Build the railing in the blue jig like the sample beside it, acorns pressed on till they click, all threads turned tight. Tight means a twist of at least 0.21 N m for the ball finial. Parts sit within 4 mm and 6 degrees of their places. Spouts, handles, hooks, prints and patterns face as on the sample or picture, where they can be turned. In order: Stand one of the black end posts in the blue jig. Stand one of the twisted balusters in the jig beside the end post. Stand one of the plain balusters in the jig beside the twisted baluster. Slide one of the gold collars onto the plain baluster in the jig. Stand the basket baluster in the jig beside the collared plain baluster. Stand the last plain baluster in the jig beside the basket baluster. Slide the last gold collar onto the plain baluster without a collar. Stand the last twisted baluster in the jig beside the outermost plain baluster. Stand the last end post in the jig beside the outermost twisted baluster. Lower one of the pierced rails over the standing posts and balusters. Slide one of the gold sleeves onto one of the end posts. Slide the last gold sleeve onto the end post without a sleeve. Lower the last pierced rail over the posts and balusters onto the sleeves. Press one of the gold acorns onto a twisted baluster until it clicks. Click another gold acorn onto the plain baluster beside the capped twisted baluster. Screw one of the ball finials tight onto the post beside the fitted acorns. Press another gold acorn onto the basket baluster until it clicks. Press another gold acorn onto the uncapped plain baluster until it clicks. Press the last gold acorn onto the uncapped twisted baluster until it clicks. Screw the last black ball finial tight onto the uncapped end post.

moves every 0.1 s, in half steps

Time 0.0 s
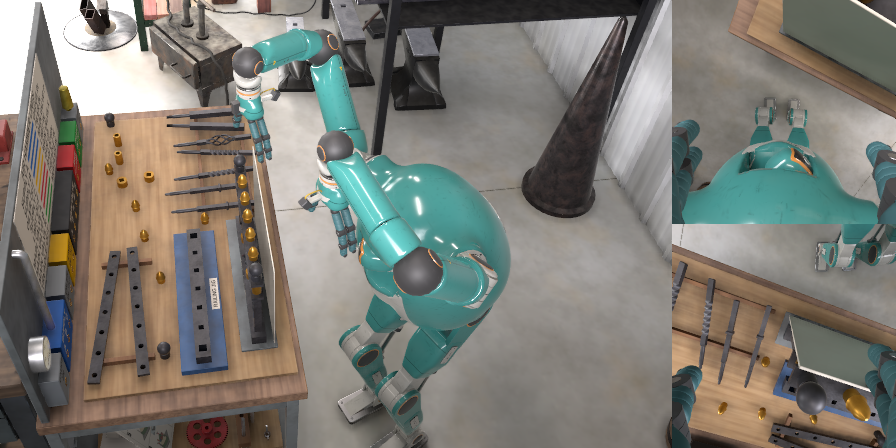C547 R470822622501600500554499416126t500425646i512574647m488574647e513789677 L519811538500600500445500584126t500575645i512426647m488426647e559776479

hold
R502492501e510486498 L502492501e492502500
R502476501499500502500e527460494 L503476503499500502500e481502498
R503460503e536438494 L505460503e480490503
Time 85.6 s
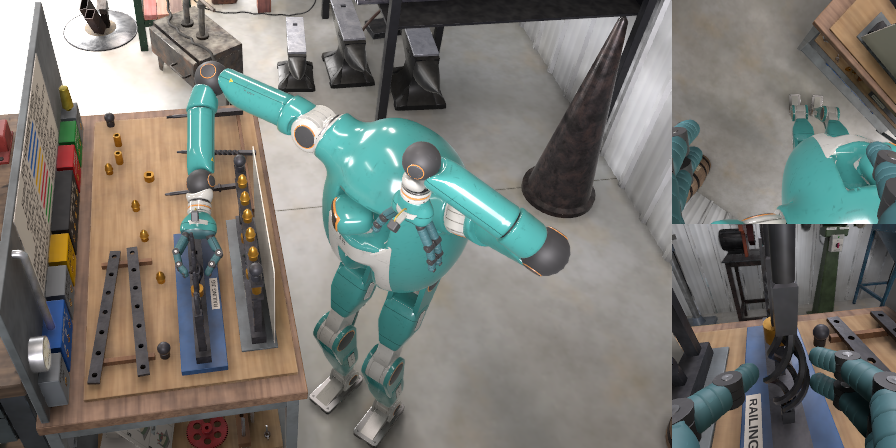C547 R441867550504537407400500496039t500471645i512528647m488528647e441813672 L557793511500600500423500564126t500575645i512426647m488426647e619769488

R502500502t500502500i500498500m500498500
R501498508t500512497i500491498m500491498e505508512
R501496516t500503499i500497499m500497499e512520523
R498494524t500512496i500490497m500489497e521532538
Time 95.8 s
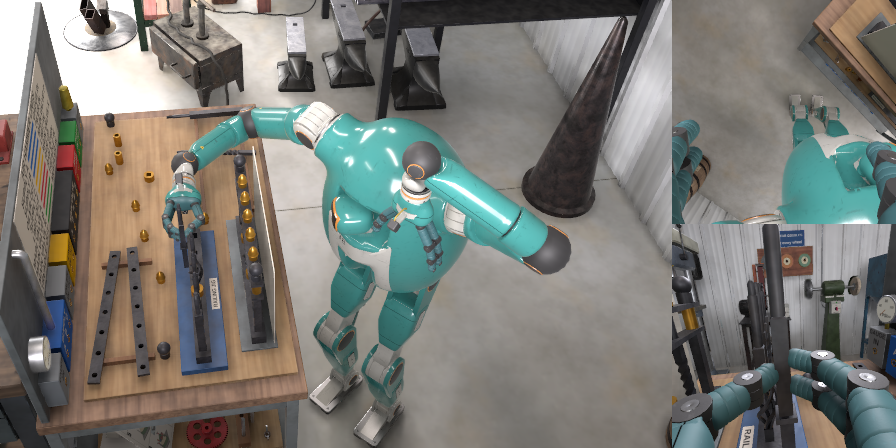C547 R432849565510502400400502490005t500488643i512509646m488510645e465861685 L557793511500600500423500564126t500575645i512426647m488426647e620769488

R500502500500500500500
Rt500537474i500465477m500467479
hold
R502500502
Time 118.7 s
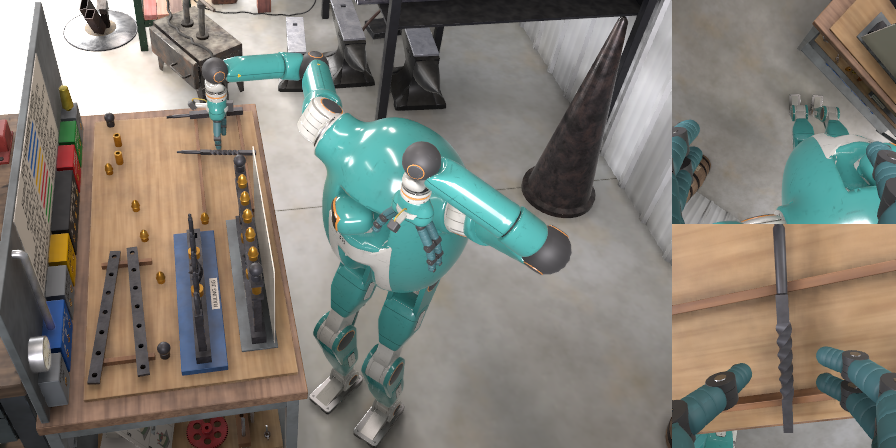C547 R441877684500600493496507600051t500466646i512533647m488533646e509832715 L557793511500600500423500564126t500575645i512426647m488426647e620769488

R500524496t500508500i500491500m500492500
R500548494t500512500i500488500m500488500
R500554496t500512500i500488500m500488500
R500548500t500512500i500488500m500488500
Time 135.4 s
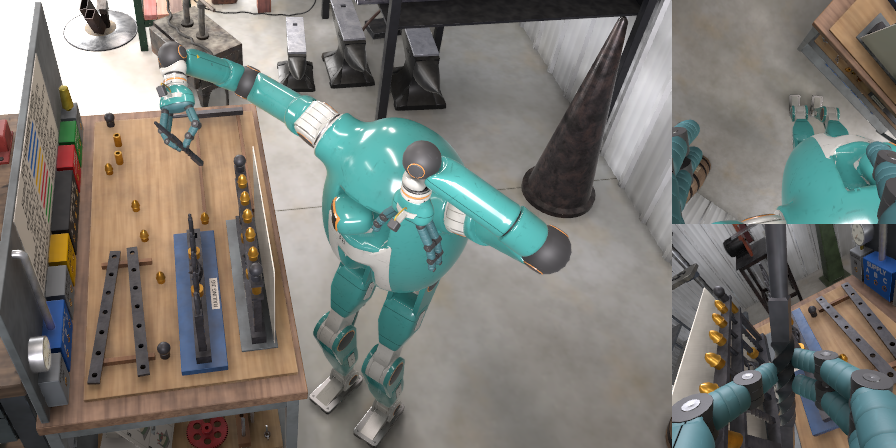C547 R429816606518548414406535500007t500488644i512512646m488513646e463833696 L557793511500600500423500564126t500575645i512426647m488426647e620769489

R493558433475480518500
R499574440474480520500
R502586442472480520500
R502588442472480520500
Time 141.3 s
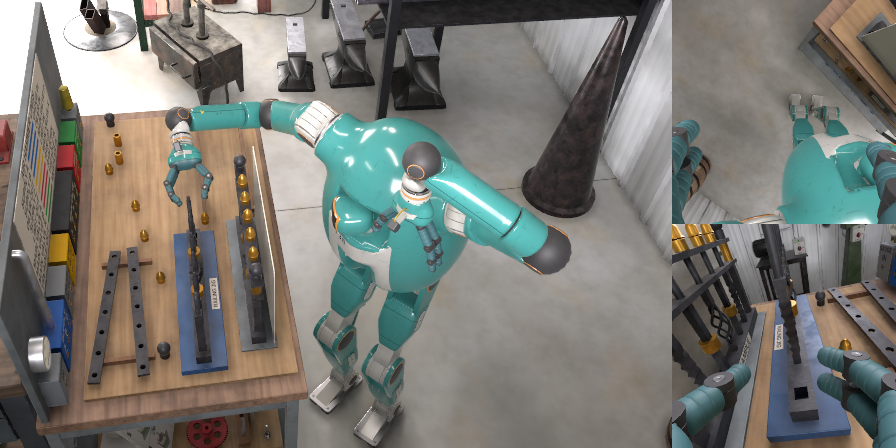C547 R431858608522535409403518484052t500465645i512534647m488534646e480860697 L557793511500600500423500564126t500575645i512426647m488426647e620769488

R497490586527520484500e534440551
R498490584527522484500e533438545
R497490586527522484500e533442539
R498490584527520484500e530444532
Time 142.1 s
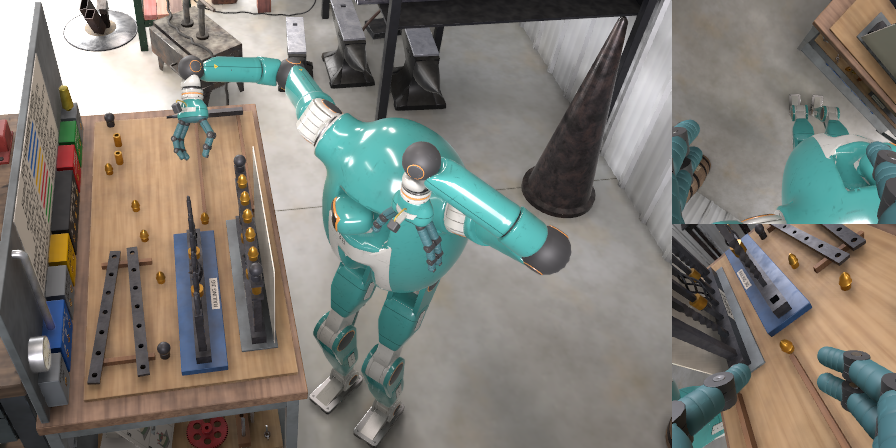C547 R429855645507567426412539527052t500465645i512534647m488534646e493835712 L557793511500600500423500564126t500575645i512426647m488426647e620769488

R498492584527522484500e511470509
R498492584529520484500e508472507
R496492582527520484500e506460506
R496490582527520484500
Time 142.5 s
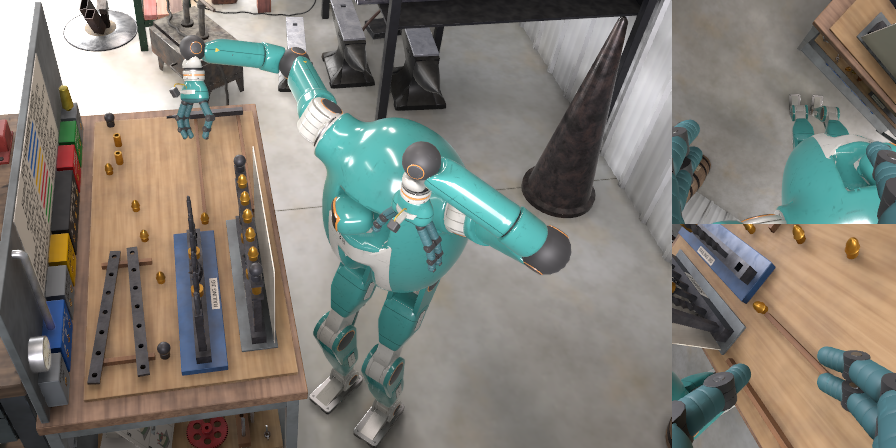C547 R428854664505581441423541549052t500465645i512534647m488534646e496827714 L557793511500600500423500564126t500575645i512426647m488426647e620769488

R498490584529522484500
R498490582529522484500e496468502
R496492584527520484500e490482499
R496494582527520484500e488474497
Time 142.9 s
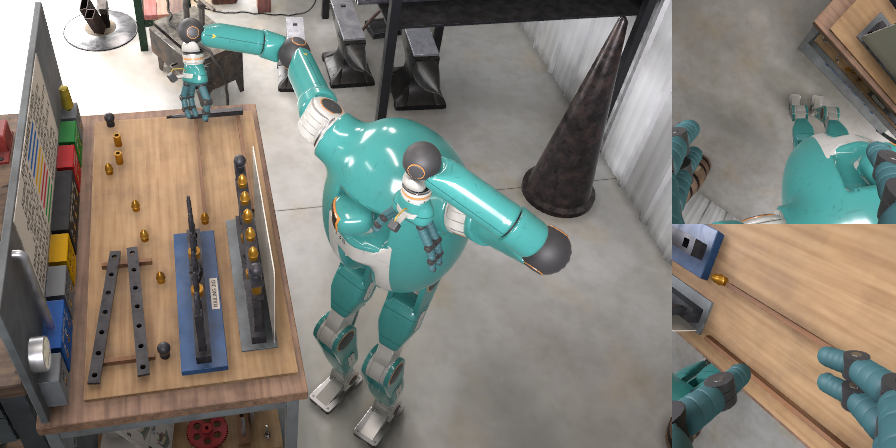C547 R428852681507590456435538567052t500465645i512534647m488534646e495819714 L558793511500600500423500564126t500575645i512426647m488426647e620769488

R496500580529522484500
R496506578529522484500
R496520574527520486500
R497536570527520486500
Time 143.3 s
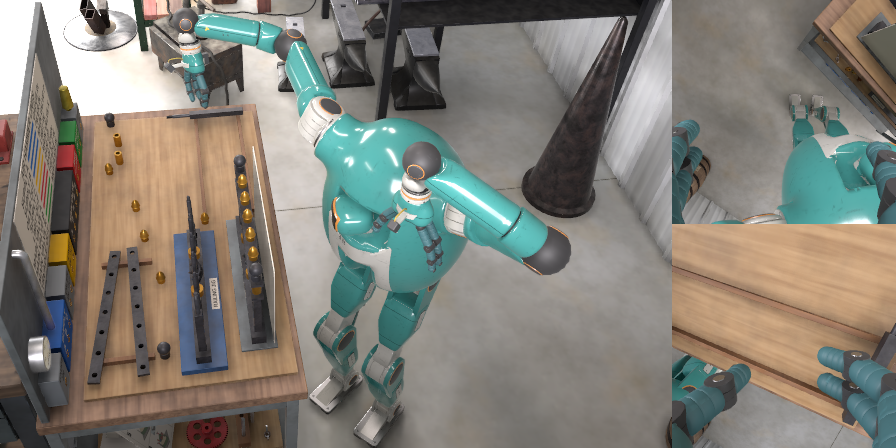C547 R426854701513596476454527584052t500465645i512534647m488534646e492812713 L557793511500600500423500564126t500575645i512426647m488426647e620769488

R497548568529522484500e478508494
R497554566529522484500e474516494
R495556564529520484500e471508490
R495554564529520484500
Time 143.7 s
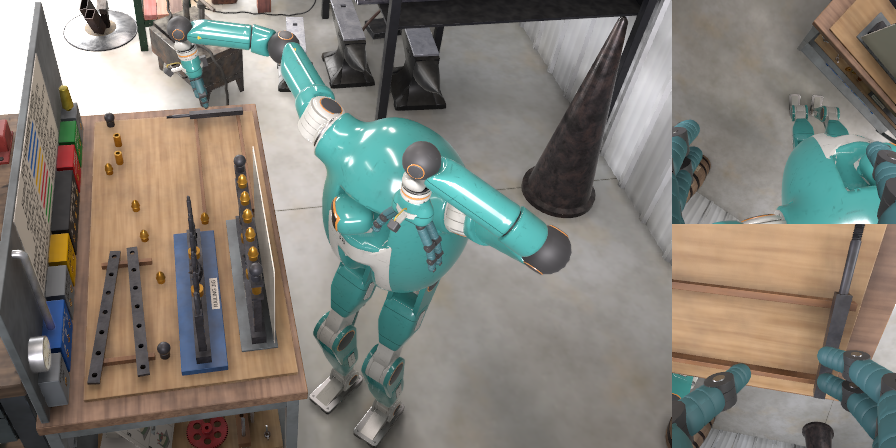C547 R426865716523597494471513595052t500465645i512534647m488534646e487814712 L557793511500600500423500564126t500575645i512426647m488426647e620769488

R496550554525516488500
R497546542519512491500
R500536528512508495500
R499522512506504498500
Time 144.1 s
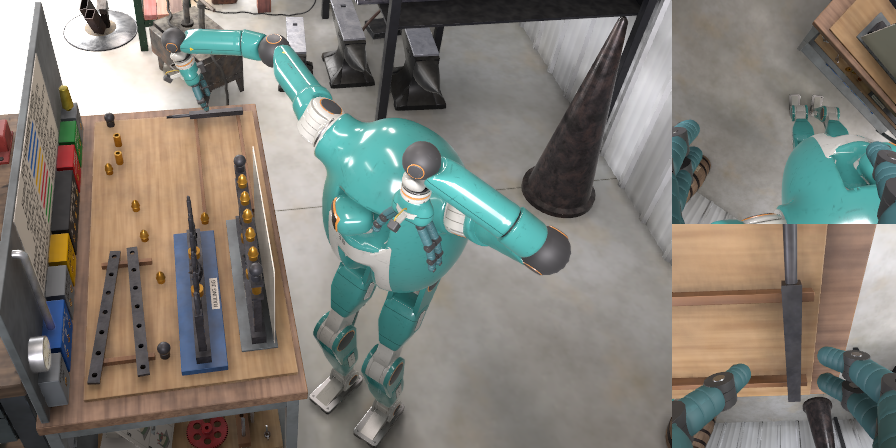C547 R425875726530595505481501598052t500465645i512534647m488534646e481815709 L557793511500600500423500564126t500575645i512426647m488426647e620769488

R500510504
R500502500500500500500
hold
hold
R492524503500498500500t500504500i500496500m500496500
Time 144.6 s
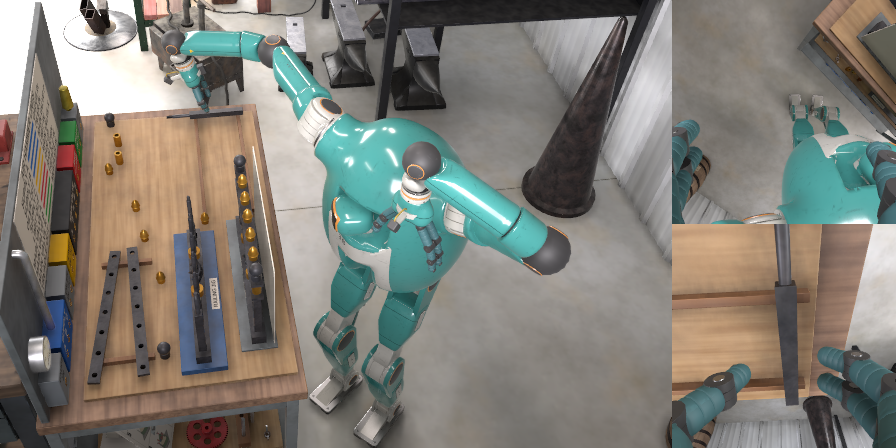C547 R425877726531595505482500598052t500465645i512534647m488534646e481815709 L557793511500600500423500564126t500575645i512426647m488426647e620769488

R485548507t500511500i500488500m500488500
R490552505500498500500t500511500i500488500
R496544502t500511500i500488500m500489500
R500532500t500511500i500488500m500489500
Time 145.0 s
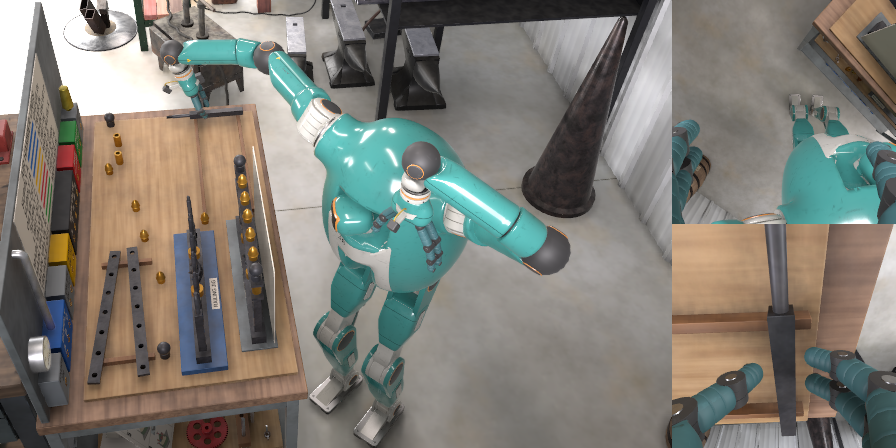C547 R423887727531595506481500598030t500476645i512523647m488523646e478820708 L557793511500600500423500564126t500575645i512426647m488426647e620769488

R502518500t500511500i500489500m500489500
Rt500510496i500491497m500492497
Rt500524488i500480491m500481492
Rt500536475i500470483m500471484
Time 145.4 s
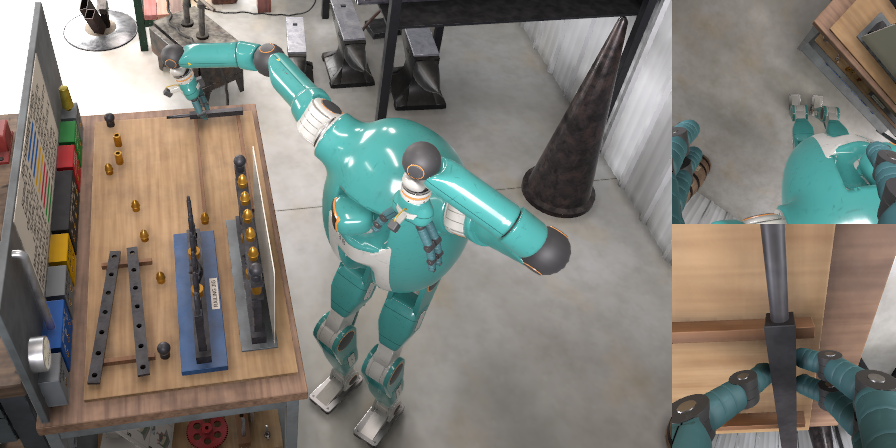C547 R423889727530595506481500598013t500485644i512514646m488515645e478822708 L557793511500600500423500564126t500575645i512426647m488426647e620769488

Rt500538473i500468482m500469483
Rt500539472i500467481m500468482
Rt500538473i500466481
hold
R500496500
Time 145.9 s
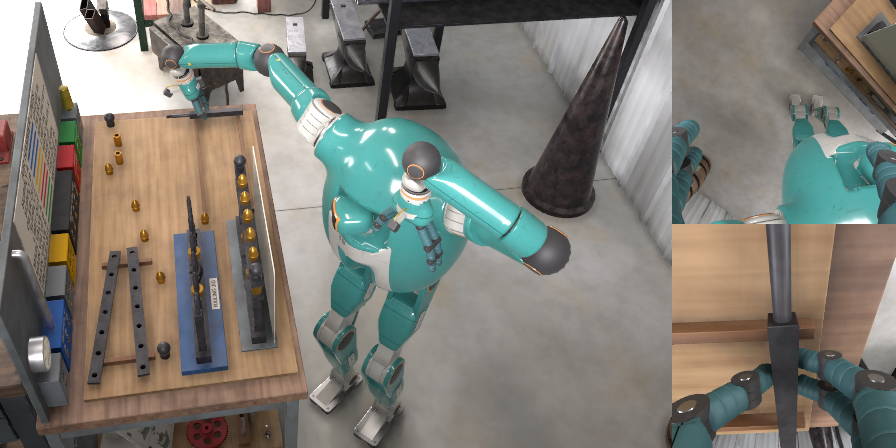C547 R423889727530595506481500598011t500486643i512514646m488514645e478822708 L557793511500600500423500564126t500575645i512426647m488426647e620769488

R500488500
R500476500
R500458498
R500444498
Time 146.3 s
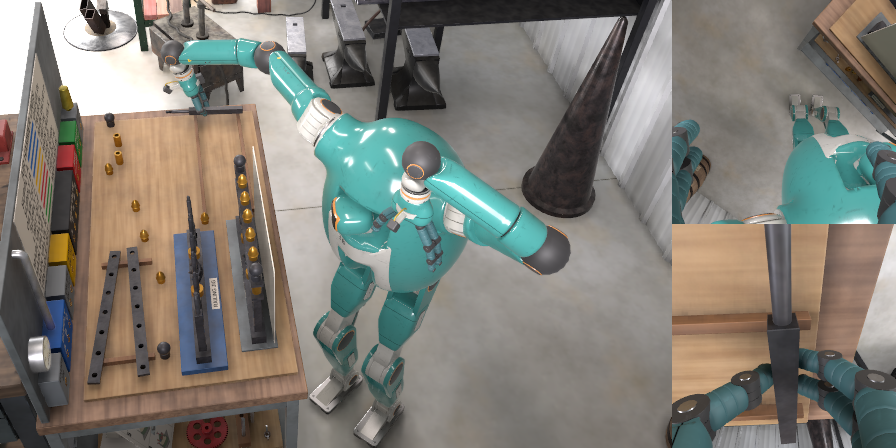C547 R423885727530595506481500598011t500486643i512514646m488515645e478819708 L557793511500600500423500564126t500575645i512426647m488426647e620769488

R498440498
R498450498
R500470500
hold
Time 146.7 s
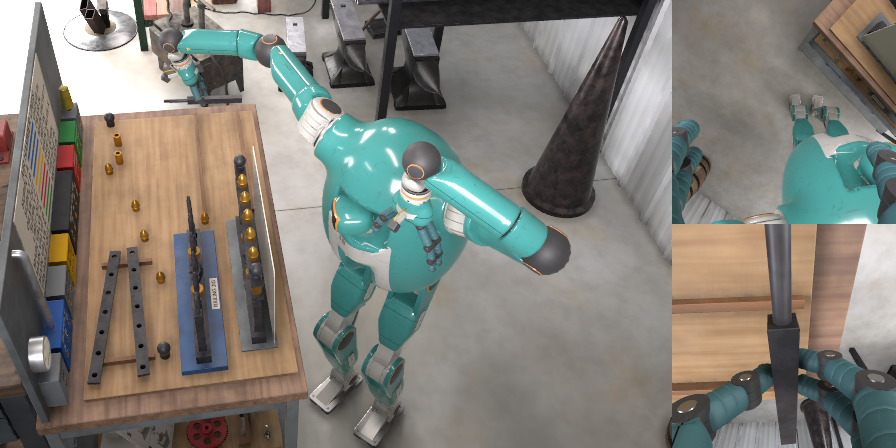C547 R423875727530595506480500598011t500486643i512514646m488515645e479814708 L557793511500600500423500564126t500575645i512426647m488426647e620769488

hold
hold
R497492490498498500500
R494486475496494504500
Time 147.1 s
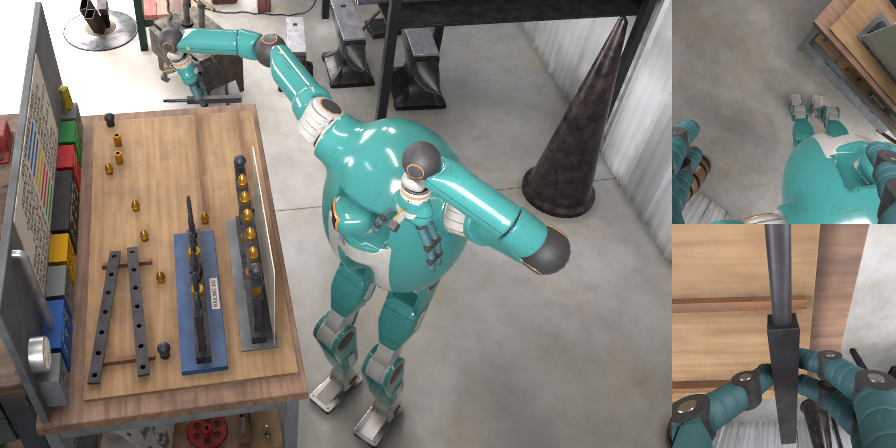C547 R423874726529595505479501598011t500486643i512514646m488515645e479814708 L557793511500600500423500564126t500575645i512426647m488426647e620769488

R487478457489488507500e512504505
R483470438485484511500
R476462422481480513500
R475456412479476514500
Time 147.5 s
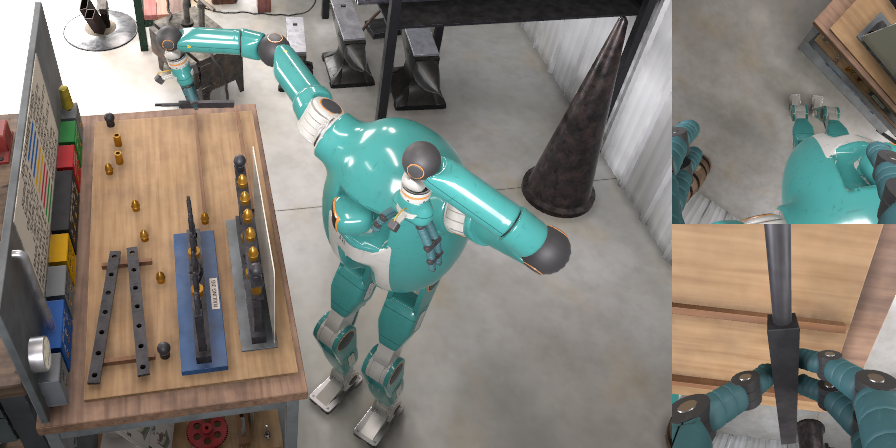C547 R418868711520598497466510593011t500486643i512514646m488515645e481814709 L557793511500600500423500564126t500575645i512426647m488426647e620769488

R473456410477476516500t500537474i500466480m500467481
R473456410477476516500
R473456410477476516500
R471456408477476516500
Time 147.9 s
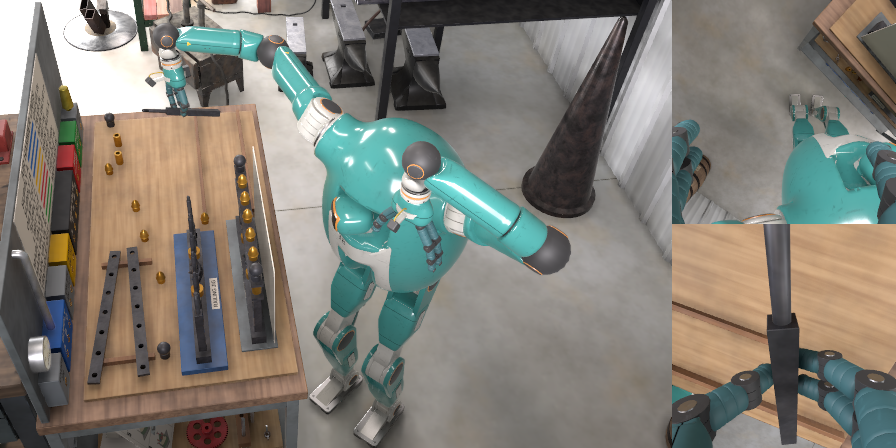C547 R412858691509598483447520583011t500486643i512514646m488515645e480816709 L557793511500600500423500564126t500575645i512426647m488426647e620769488

R471456410479476514500
R471456410479476516500
R473456410477476516500
R473456410477476516500
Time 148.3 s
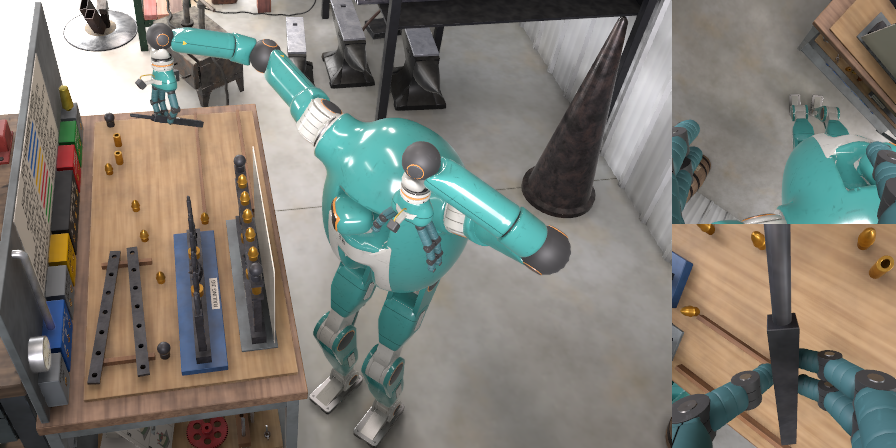C547 R406849670502595467430525568011t500486643i512514646m488515645e475817706 L557793511500600500423500564126t500575645i512426647m488426647e620769488

R473456410477476516500
R475460410477476516500
R483468408477476516500
R497478408477478514500
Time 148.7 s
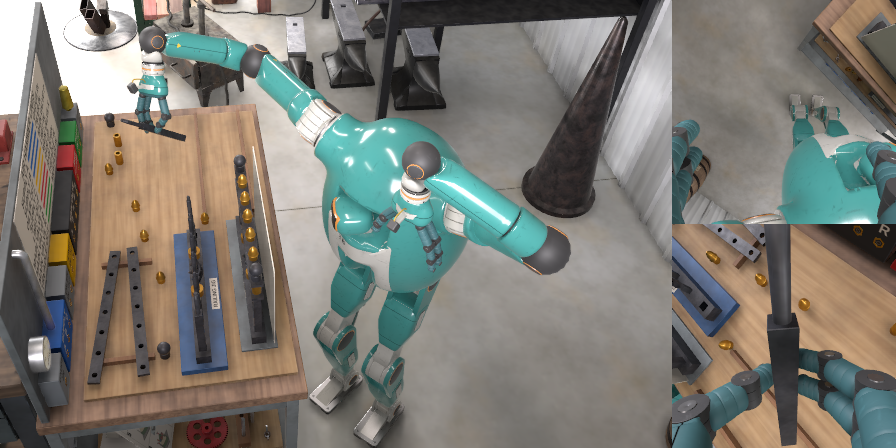C547 R402842650498587451417525549011t500486643i512514646m488515645e468819702 L557793511500600500423500564126t500575645i512426647m488426647e620769488

R513494407477478514500
R525504408475478516500
R533512406473478514500
R535516404473478514500e506546498
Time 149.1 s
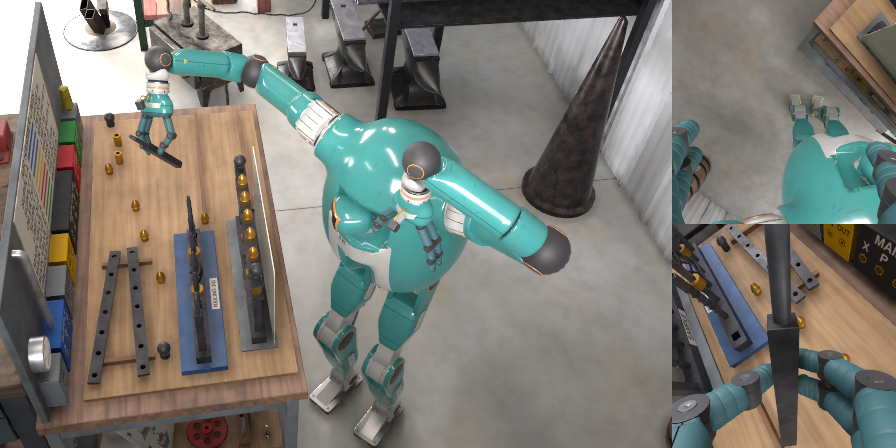C547 R407842631498578437408523532011t500486643i512514646m488515645e468827701 L557793511500600500423500564126t500575645i512426647m488426647e620769488

R537518407473480514500e504540496
R537518407473480514500
R537516409473480514500
R537514413473480514500
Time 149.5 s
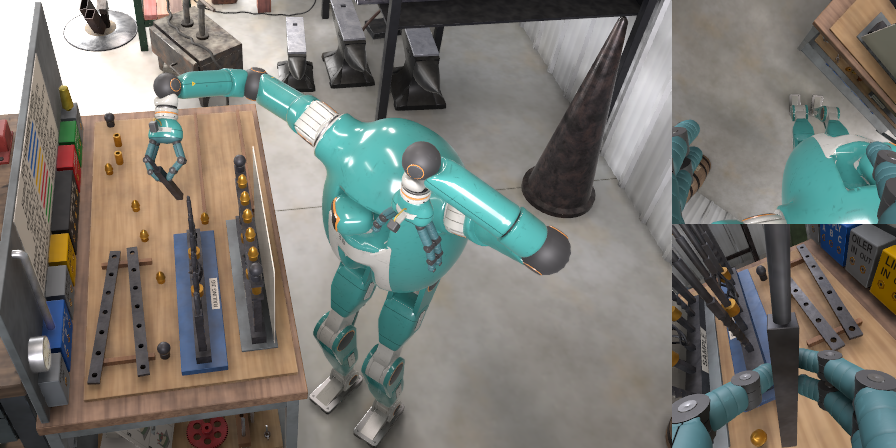C547 R416846608502561421402517511011t500486643i512514646m488515645e468837699 L557793511500600500423500564126t500575645i512426647m488426647e620769488

R536510425473480514500
R535504440473480514500
R531500458473482516500
R528500472475484516500
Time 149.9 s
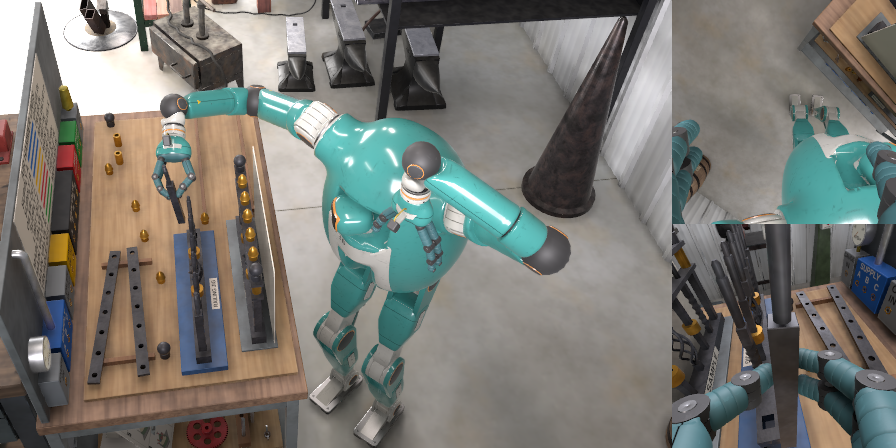C547 R423847596508545411400506494011t500486643i512514646m488514645e468849695 L557793511500600500423500564126t500575645i512426647m488426647e620769488

R523504484479486512500
R519510489485490509500
R511510493492494505500
R504510496496498502500
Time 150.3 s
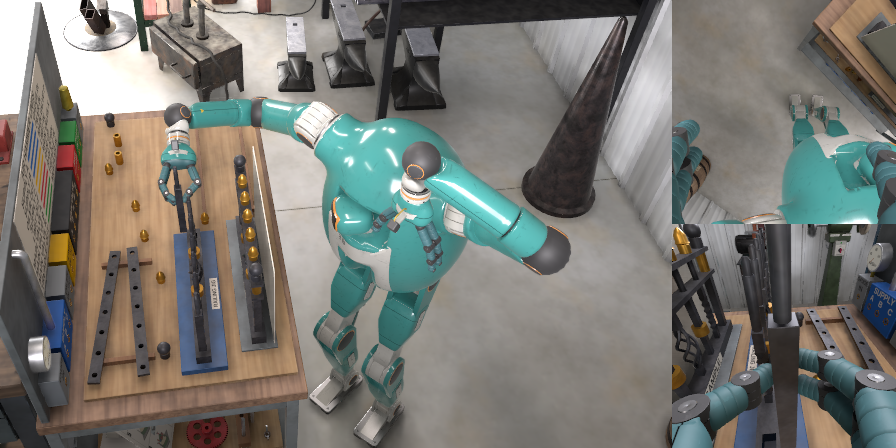C547 R427848593511536407401499487011t500486643i512514646m488514645e471857693 L557793511500600500423500564126t500575645i512426647m488426647e620769488

hold
hold
R500498502
Rt500537475m500466480
R502500500
